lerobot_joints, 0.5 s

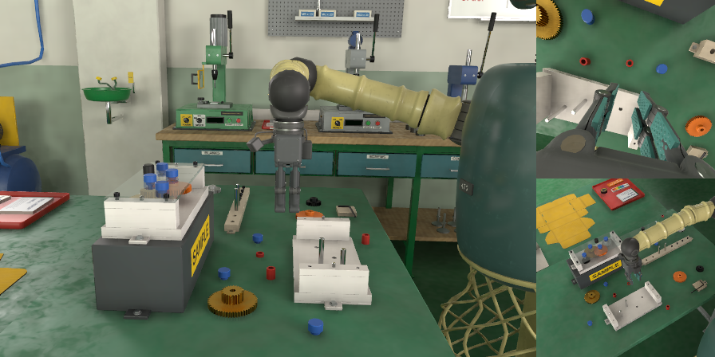R joints 105 24 86 108 104 87 -90, 634 72 976, -1 1 -100, -12 -99 -1, 34. Torso joints 552. Base. Camera 762 1029 1271, -9 -97 -25, -100 9 2
{"j1.pos": 104.5, "j2.pos": 24.3, "j3.pos": 85.7, "j4.pos": 108.3, "j5.pos": 103.6, "j6.pos": 87.2, "j7.pos": -89.7, "grip.pos": 30, "t1.pos": 552.3, "forward.pos": 0.0, "left.pos": 0.0, "turn_left.pos": 0.0}

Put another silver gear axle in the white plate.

{"j1.pos": 104.2, "j2.pos": 34.3, "j3.pos": 84.6, "j4.pos": 107.8, "j5.pos": 102.4, "j6.pos": 89.0, "j7.pos": -100.1, "grip.pos": 30, "t1.pos": 551.4, "forward.pos": -0.1, "left.pos": 0.0, "turn_left.pos": 0.0}
